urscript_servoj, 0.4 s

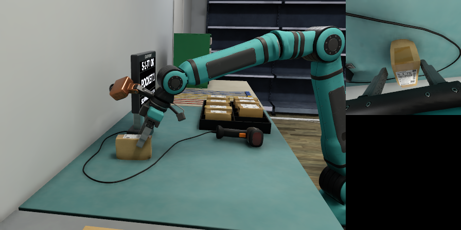R joints -43 15 92 -5 46 12, 688 555 883, 38 25 -89, -56 83 0, 76. Camera 143 1335 1219, 46 -85 -26, -88 -48 2
servoj([-0.7430, 0.2601, 1.6062, -0.0959, 0.8096, 0.2013])
rq_move(78)

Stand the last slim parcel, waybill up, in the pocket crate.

servoj([-0.7423, 0.2592, 1.6067, -0.0921, 0.8088, 0.1995])
rq_move(103)
